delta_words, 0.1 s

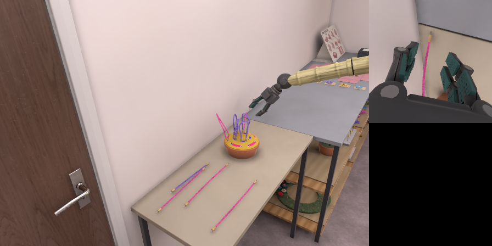R 369 760 1508, -63 77 12, 46 49 -74, 55. Base. Camera 847, -4 48 88, 100 8 0

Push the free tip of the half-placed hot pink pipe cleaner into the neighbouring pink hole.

R left 25 down 23 away 9 tipaway 1 ccw 11 tipright 8 close 13 B500500500
